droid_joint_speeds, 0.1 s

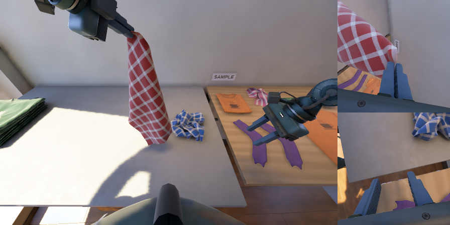R joints 116 82 -118 117 -70 67 -60, 394 -294 985, 11 42 -90, 99 -3 11, 47. L joints 105 46 -65 113 79 -74 -48, 500 105 1275, 72 -42 -55, 49 -25 83, 2. Torso joints 400. Base. Head 0 41. Camera 113 0 1336, 75 0 -66, 0 -100 0

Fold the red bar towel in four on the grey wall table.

[-0.20, -0.08, 0.02, -0.27, 0.55, -0.23, -0.45, 0.58, -0.17, 0.04, 0.17, -0.14, 0.43, 0.26, -0.70, 0.98, 0.000, 0.000, 0.000, 0.00, 0.00, 0.00]
